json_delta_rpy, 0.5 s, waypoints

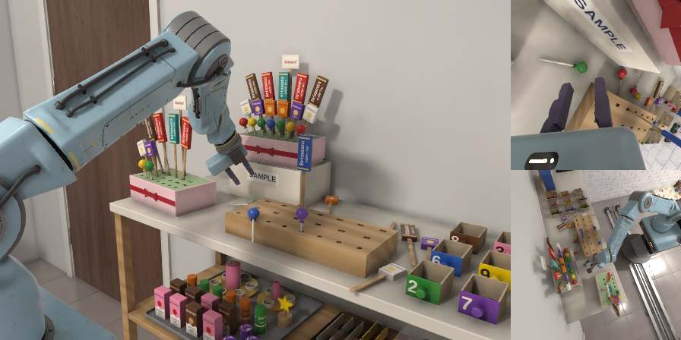R 754 144 107, 56 -17 -81, 61 -57 55, 33. Base. Camera -96 -557 391, 76 60 -25, 62 -78 1

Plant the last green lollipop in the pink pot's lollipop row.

{"arm": {"position": {"x": -0.1, "y": -9.7, "z": -2.4}, "rotation": {"roll": 24.8, "pitch": -3.1, "yaw": -29.9}}, "base": {"forward": 0.0, "left": -0.1, "turn_left": 0.0}}
